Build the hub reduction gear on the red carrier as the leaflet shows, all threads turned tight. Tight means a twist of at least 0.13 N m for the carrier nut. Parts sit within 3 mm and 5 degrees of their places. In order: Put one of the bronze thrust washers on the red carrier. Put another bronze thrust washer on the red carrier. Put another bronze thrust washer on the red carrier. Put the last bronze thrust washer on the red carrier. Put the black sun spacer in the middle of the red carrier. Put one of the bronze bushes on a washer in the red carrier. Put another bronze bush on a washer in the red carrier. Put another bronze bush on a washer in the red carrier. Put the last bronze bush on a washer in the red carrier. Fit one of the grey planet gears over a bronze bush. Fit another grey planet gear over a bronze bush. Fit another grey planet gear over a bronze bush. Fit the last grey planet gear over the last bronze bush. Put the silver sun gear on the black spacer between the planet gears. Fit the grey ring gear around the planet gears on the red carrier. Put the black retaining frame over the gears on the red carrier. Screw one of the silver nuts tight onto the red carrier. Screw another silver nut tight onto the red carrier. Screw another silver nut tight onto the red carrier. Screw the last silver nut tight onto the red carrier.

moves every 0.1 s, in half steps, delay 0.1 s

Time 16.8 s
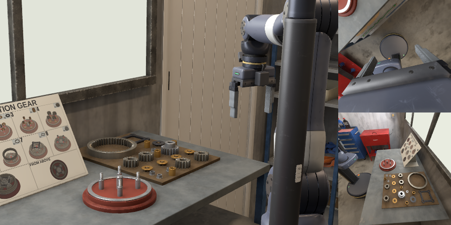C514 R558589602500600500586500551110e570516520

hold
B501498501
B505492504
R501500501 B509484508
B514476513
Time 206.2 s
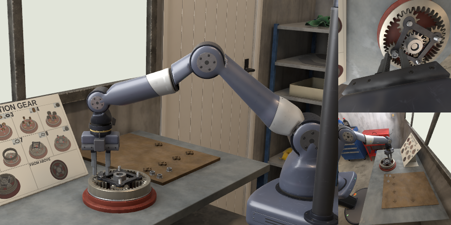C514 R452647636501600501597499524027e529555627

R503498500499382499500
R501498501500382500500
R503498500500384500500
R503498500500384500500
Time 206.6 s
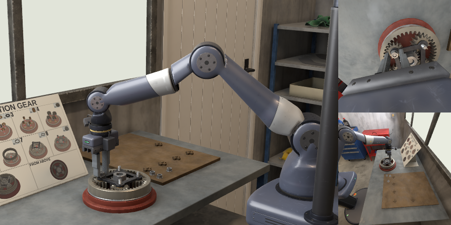C514 R452647636501600501542499591027e529555627

R503498500500384500500
R504498501500382500500
R503498500499382499500
R501498501499382499500
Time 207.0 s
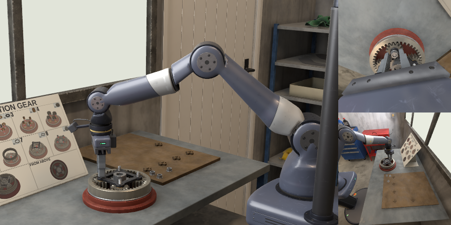C514 R452647636500600501457499590027e529555627

R501498501500384500500
R503498500499384501500
R503498500499384501500
R503498500500382500500
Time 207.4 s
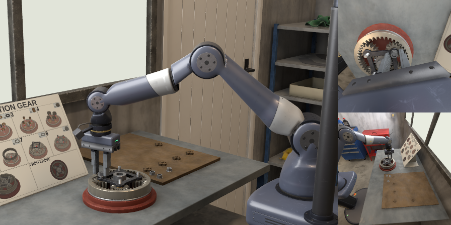C514 R452647636500600500403500524027e529555628

R503496500500384500500
R503498500500390500473
R504498501500432500500
R503498500500476500500
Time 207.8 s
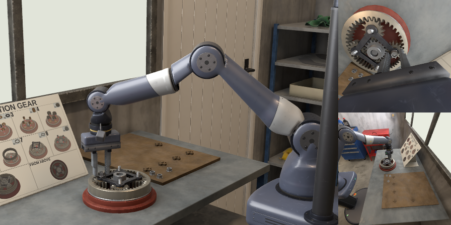C514 R452647636501600500416501446022e529555628

hold
hold
hold
R503498500500548500500
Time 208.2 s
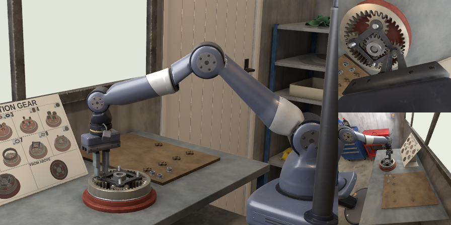C514 R452647636501600500419501442016e528555628

R503498500501598501500
R503498500501614501500
R501498501500614500500
R501498501500616500500
